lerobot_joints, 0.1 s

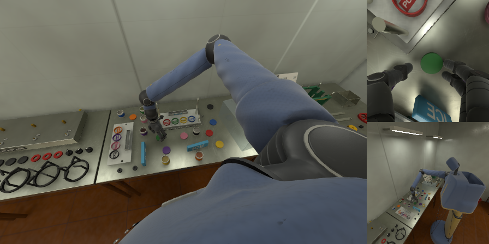R joints 85 30 -120 102 -59 -11 -40, 680 -143 39, 0 -1 -100, -94 -34 1, 69, tips 0 -47 177, 15 45 178, -15 45 178. Torso joints 929. Base. Head -30 52. Camera 124 -43 887, 53 -31 -79, -50 -86 0
{"j1.pos": 85.0, "j2.pos": 30.0, "j3.pos": -119.9, "j4.pos": 101.7, "j5.pos": -59.3, "j6.pos": -10.7, "j7.pos": -39.6, "grip.pos": 45, "thumb_x.pos": 0.0, "thumb_y.pos": -46.7, "thumb_z.pos": 176.7, "index_x.pos": 15.2, "index_y.pos": 45.1, "index_z.pos": 178.0, "middle_x.pos": -15.2, "middle_y.pos": 45.1, "middle_z.pos": 178.0, "t1.pos": 929.3, "forward.pos": 0.0, "left.pos": 0.0, "turn_left.pos": 0.0, "pan.pos": -30.3, "tilt.pos": 52.0}

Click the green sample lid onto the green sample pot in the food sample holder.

{"j1.pos": 85.0, "j2.pos": 30.3, "j3.pos": -119.9, "j4.pos": 101.9, "j5.pos": -59.0, "j6.pos": -10.9, "j7.pos": -39.8, "grip.pos": 46, "thumb_x.pos": 0.0, "thumb_y.pos": -46.9, "thumb_z.pos": 176.7, "index_x.pos": 15.2, "index_y.pos": 45.5, "index_z.pos": 178.0, "middle_x.pos": -15.2, "middle_y.pos": 45.4, "middle_z.pos": 178.0, "t1.pos": 929.3, "forward.pos": 0.0, "left.pos": 0.0, "turn_left.pos": 0.0, "pan.pos": -30.2, "tilt.pos": 52.0}
